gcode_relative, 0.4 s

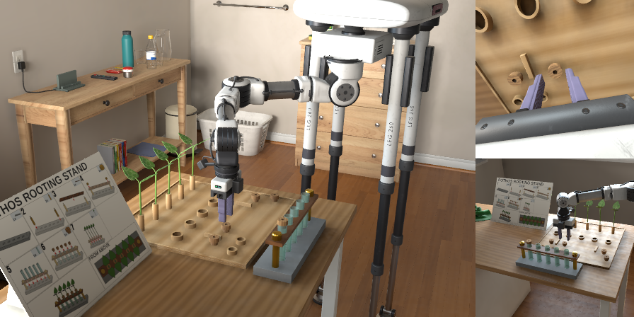R 803 -93 62, 0 -1 -100, -99 -17 0, 37. Base. Camera 2021 689 775, -80 -49 -35, -53 85 2

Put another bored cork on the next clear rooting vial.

G91 G1 X-0.2 Y-0.5 Z-23.2
